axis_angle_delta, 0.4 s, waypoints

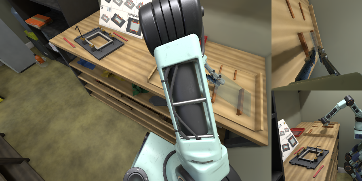R 453 -11 965, 0 -94 -34, 0 -34 94, 12. Base. Head 30 58. Camera -21 170 1392, 46 27 -85, 51 -86 0

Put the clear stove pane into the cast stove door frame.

position: 0.1 -0.1 0.2; rotation: -0.99 -0.01 -0.15 0.1; gripper: 0.0
base: 0.0 0.0 0.0
